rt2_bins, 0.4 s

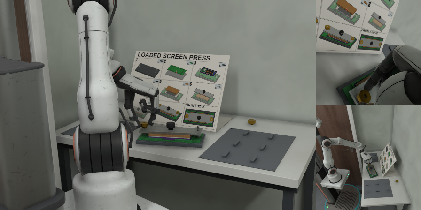R 472 271 67, 5 -3 -100, 86 -50 6, 14, tips 21 41 177, 22 89 178, 10 63 98, -14 59 88, -30 58 79. Base. Camera -497 -710 519, 70 66 -27, 68 -73 -3

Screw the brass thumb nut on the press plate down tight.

0 128 128 128 128 128 128 233 115 132 128 142 125 128 128 128 128 128 128 128 128 128 128 128 128 128
